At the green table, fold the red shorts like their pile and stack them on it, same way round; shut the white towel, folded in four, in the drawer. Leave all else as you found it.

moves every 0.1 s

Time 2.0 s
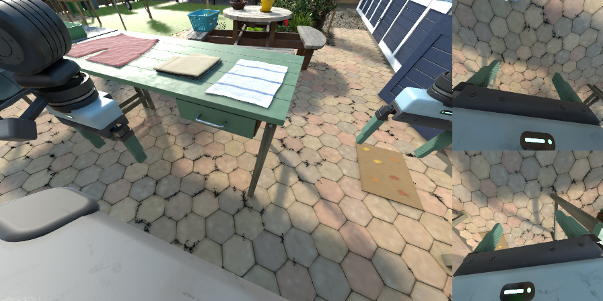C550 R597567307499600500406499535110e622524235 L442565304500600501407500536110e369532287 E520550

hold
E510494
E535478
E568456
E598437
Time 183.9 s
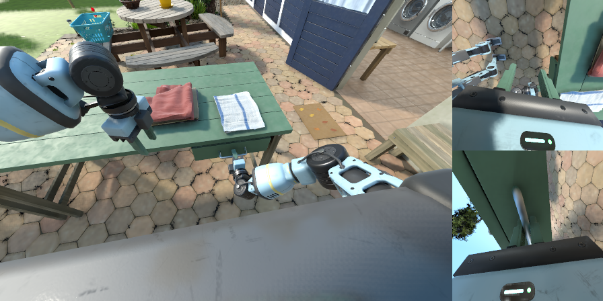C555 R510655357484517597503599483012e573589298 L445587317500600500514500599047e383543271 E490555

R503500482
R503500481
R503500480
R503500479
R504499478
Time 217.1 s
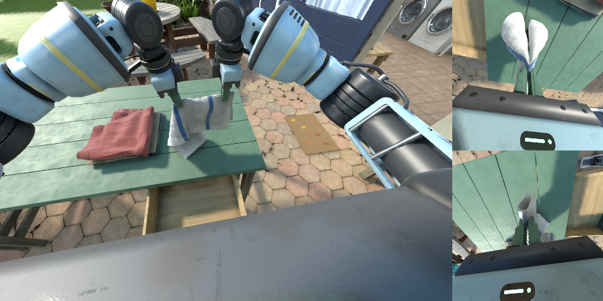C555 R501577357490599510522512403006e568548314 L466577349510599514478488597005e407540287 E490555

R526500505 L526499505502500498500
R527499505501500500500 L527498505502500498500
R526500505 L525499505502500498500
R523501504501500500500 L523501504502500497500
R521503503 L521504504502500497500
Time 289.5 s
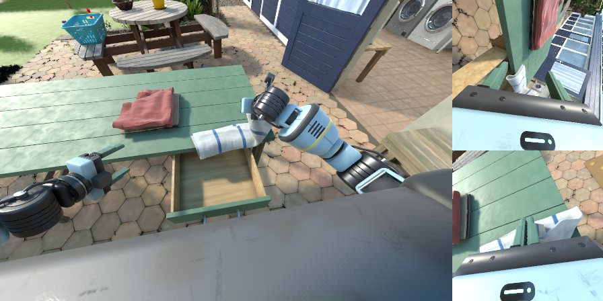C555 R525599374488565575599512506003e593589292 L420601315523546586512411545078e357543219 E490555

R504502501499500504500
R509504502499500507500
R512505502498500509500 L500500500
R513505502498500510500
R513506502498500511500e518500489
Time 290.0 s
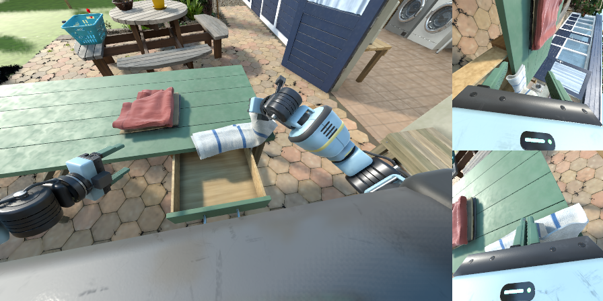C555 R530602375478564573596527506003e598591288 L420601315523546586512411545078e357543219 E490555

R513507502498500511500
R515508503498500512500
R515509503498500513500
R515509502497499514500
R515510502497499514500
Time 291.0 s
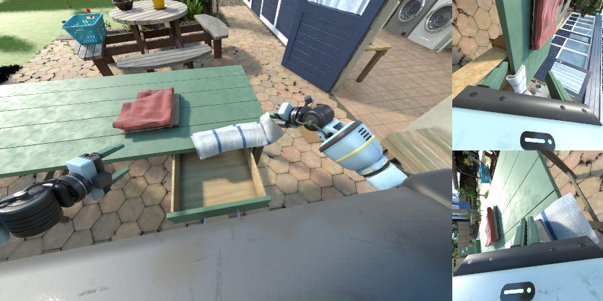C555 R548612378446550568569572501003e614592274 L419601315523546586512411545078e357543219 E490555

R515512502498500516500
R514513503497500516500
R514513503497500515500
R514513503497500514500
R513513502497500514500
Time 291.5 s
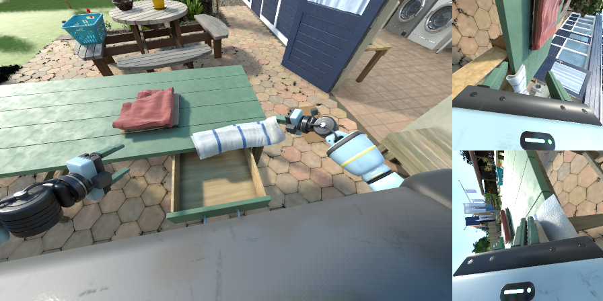C555 R556619379434536566546589497003e615594269 L419601315523546586512411545078e357543219 E490555

R512513502498500514500
R512512503498500514500
R511512502498500513500
R510512502498500512500
R510511502498500511500
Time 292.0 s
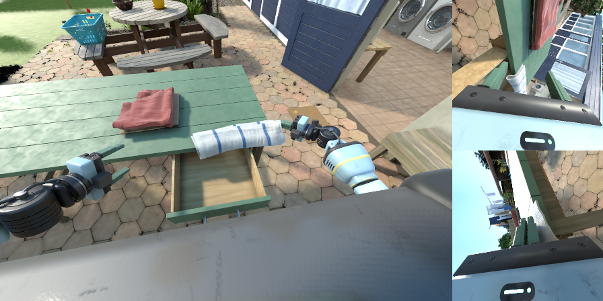C555 R563627380427522565523597493003e607602268 L419601315523546586512411545078e357543219 E490555

R509510502498500510500
R509510502498500509500
R507509502499500508500
R504506501499500505500
hold
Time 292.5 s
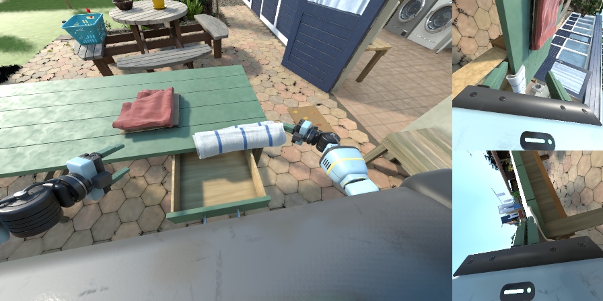C555 R566631381425513564509599491003e601604271 L420601315523546586512411545078e357543219 E490555

hold
hold
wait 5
R501501500501500500540
R501502500501500499540
R502502500500500500540
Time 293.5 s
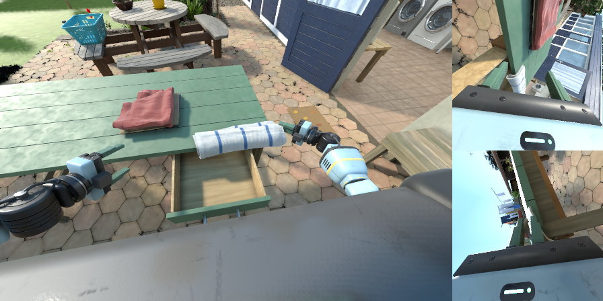C555 R567632381425513565510599492021e601604271 L420601315523546586512411545078e357543219 E490555

R503502499500500500540
R503503498500500500540
R503503498500500500536
R502502499
hold
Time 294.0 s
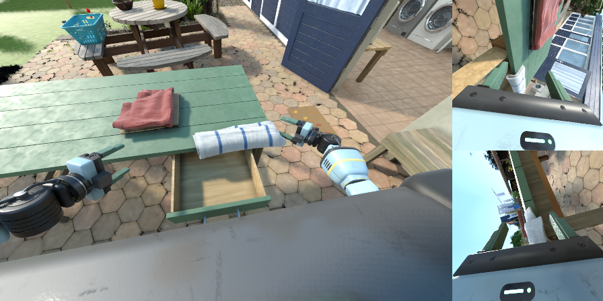C555 R568633380425513565510599492086e601604271 L419601315523546586512411545078e357543219 E490555

R500501500
hold
hold
hold
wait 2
R502491500497500497494
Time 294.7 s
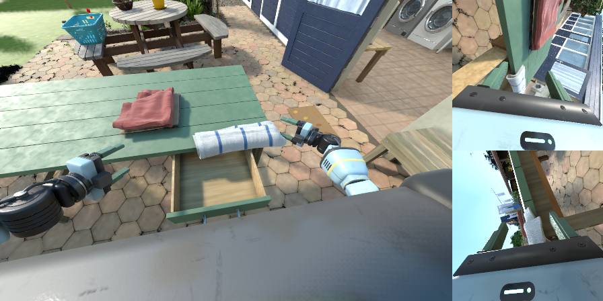C555 R568633380425514564511599491085e601604271 L419601315523546586512411545078e357543219 E490555

R503482499495500494486
R503478498494500493500
R501479498492501492487
R500482499491501490500
R498486498490501489482
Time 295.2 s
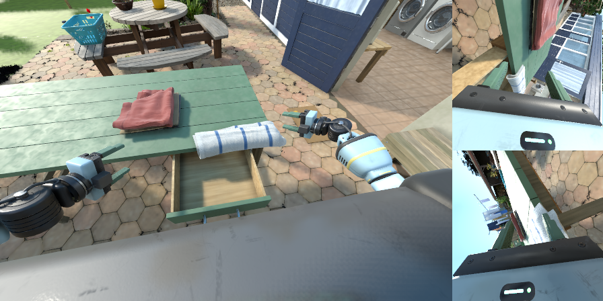C555 R569622380429535562526594477053e615595269 L419601315523546586512411545078e357543219 E490555

R492490498489502488500
R484493498488503487478
R478495498488503487500
R475497498488503487484
R476501499489503488500
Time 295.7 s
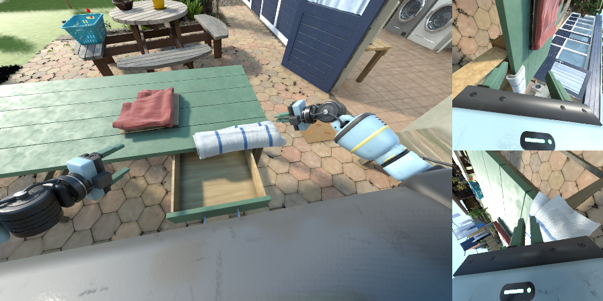C555 R558618379444563554546578457012e620582277 L420601315523546586512411545078e357543219 E490555

R479506499490502490496
R482512499491502491500
R483516499493502492495 L500500500
R484518499495501494500
R487518500495500495500
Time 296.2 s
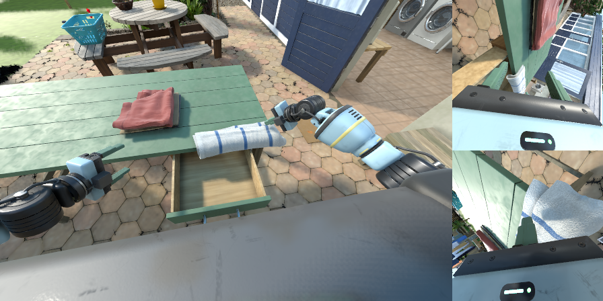C555 R548626378455577545555563445000e612582286 L420601315523546586512411545078e357543219 E490555

R493511500
hold
hold
hold
hold
R500501500
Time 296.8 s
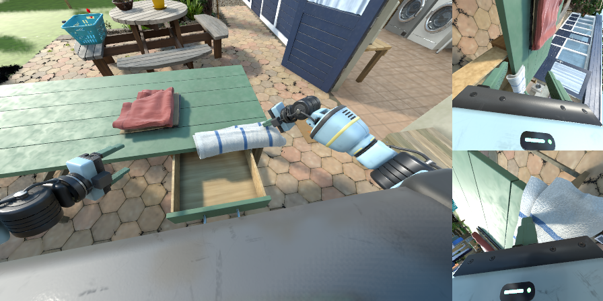C555 R547628378456579544556562444000e609583287 L419601315523546586512411545078e357543219 E490555

hold
R500501500
R500501500
R500502500
hold
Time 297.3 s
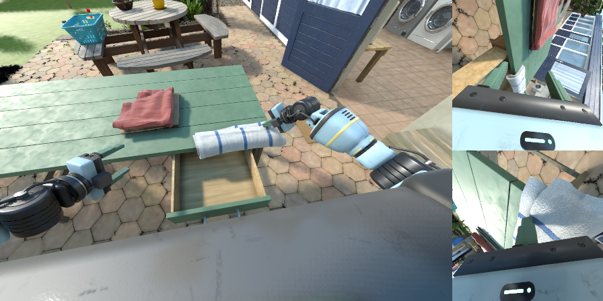C555 R547629378456579544556562444000e609583287 L419601315523546586512411545078e357543219 E490555

R500501500
R500501500
hold
R500501500
R500502500
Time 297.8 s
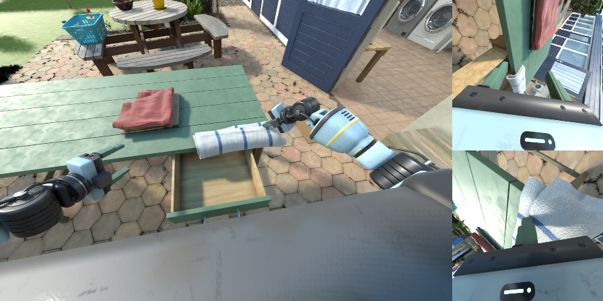C555 R547629378456579544556562444000e609583287 L419601315523546586512411545078e357543219 E490555

hold
R499501501
R498501502
R497501503
R497501503
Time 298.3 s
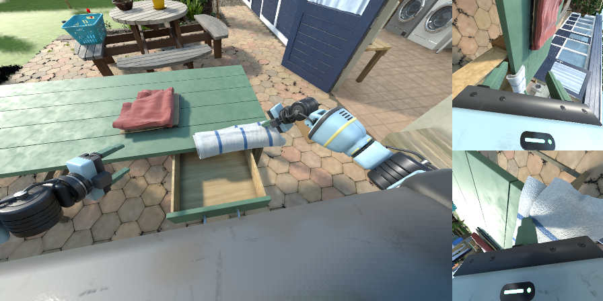C555 R546630379456579544556562444000e608584288 L419601315523546586512411545078e357543219 E490555

R497501503
R497501503
R498501503
R498501503
R497501503
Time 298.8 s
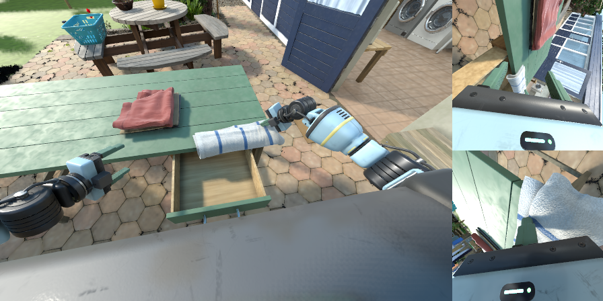C555 R545630381456579543556562444000e606584289 L419601315523546586512411545078e357544219 E490555

R497501504
R497501504
R497501503
R498501503
R498501503
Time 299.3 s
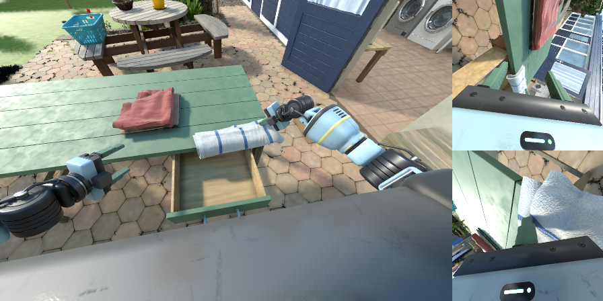C555 R543630382456579543556562444000e604584290 L419601315523546586512411545078e357544219 E490555

hold
hold
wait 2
R502501501
R503501501
R504501502500501500500
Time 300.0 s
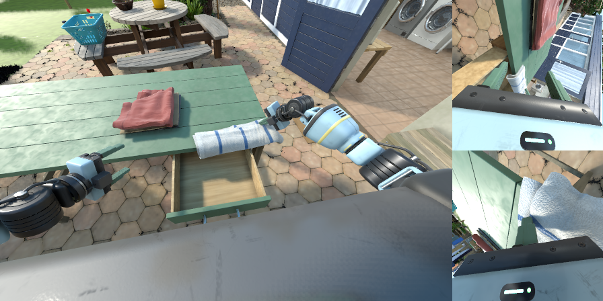C555 R544630383456579544555562444000e604584290 L419601315523546586512411545078e357543219 E490555

R505501502
R505501501
R505501501
R504501502
R504501502
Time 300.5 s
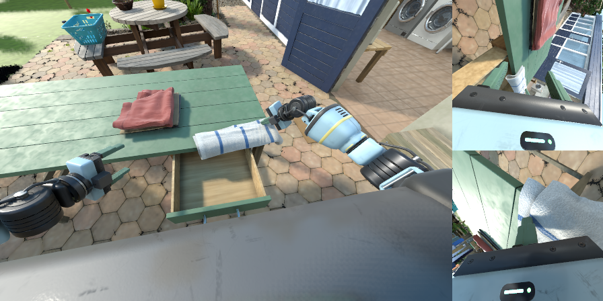C555 R546630384456579544555562444000e605583290 L419601315523546586512411545078e357544219 E490555

R504501501
R504501501
hold
hold
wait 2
R503493500500500500510
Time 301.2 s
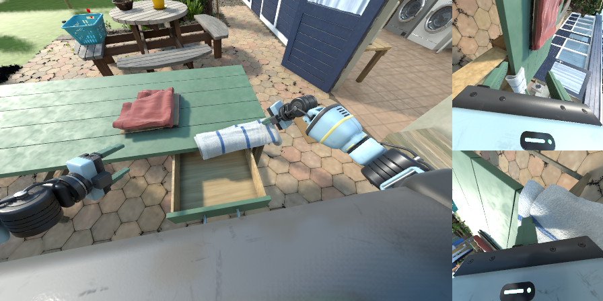C555 R547630384456579544555562444000e605583290 L419601315523546586512411545078e357543219 E490555

R506485501500500499513
R508482501501500500500
R509484500502499502509
R513489499505499505500
R517491498508498509512
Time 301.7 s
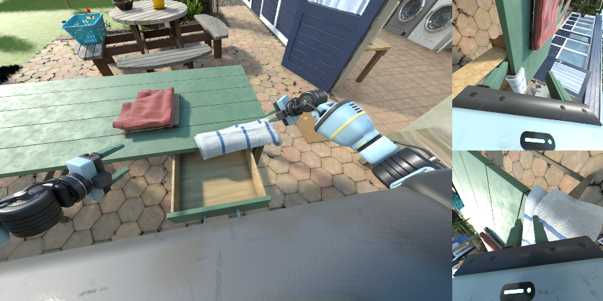C555 R552622384454575547553566447022e610581288 L420601315523546586512411545078e357543219 E490555

R523493496509497511500
R526493494510497511512
R526494493511498512500
R525496494511498512519
R523503495511497513500
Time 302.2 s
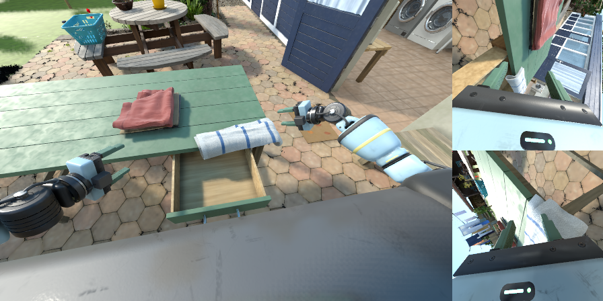C555 R566619381438553557539585464060e621584275 L419601315523546586512411545078e357543219 E490555

R521510496512497514525
R518518496512498514500
R513523496512498513519
R505525497510498511500
R498526497508499509507
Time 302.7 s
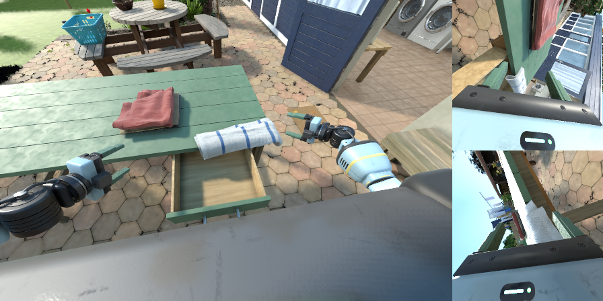C555 R575629378426524563518597484098e611598268 L419601315523546586512411545078e357543219 E490555

R492519497507500507500
R488512498505500505500
R484506499
R481502501
R479501501500500500500
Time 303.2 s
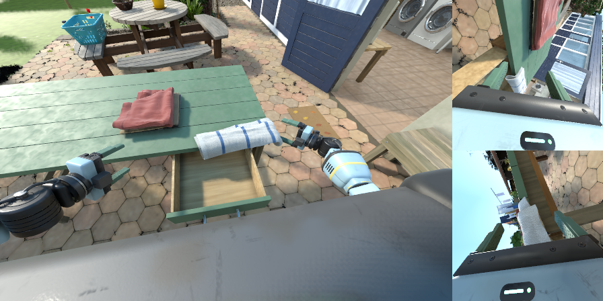C555 R568635377425514564511599492105e603604269 L419601315523546586512411545078e357543219 E490555

R479500502
R487500501
R496499501
hold
hold
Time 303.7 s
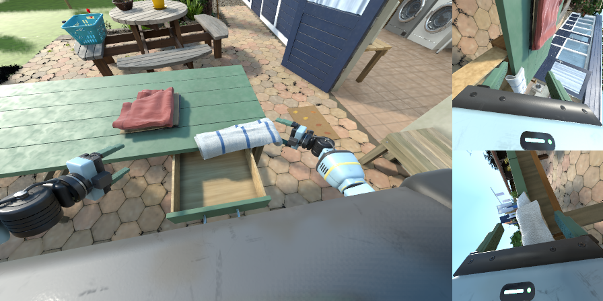C555 R562635378425513564511599492105e601605269 L419601315523546586512411545078e357543219 E490555

L507501508497500501493
L515502516495499501486
L519503522495498501500
L521504523495498501491
L523504523494498502500
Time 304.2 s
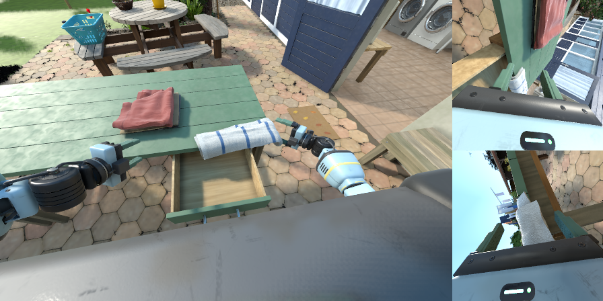C555 R562635378425513564511599492105e601605269 L429603325520554582512416552055e360541235 E490555

L525505524494498502491
L527506526493498501500
L528508526493498501490
L528509526493498502500
L530510526492497502490
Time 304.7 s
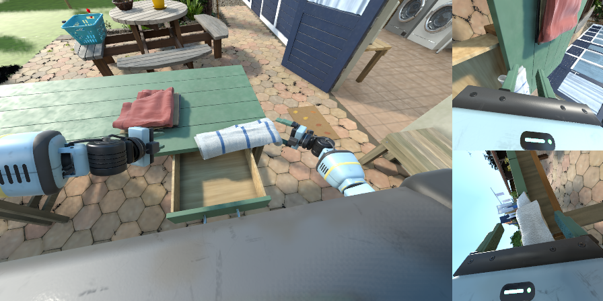C555 R562635378425513565511599492105e601605269 L444607340515565575512424564030e374538261 E490555

L530511525492497502500
L530511524492498502490
L531512522493498501500
L531512521493498501495e539499529
L530514520494498501500e539502526
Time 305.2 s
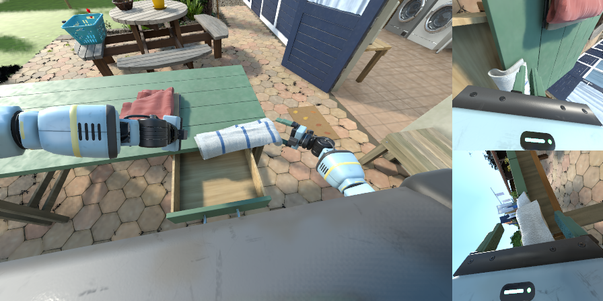C555 R562635378425513565511599492105e601605269 L462613352510575565511434574011e394537280 E490555

L529514520496498501500e536507521
L527518517496498500500e535512518
L526518516497498500496
L524519514497498501500
L523518513497498501495
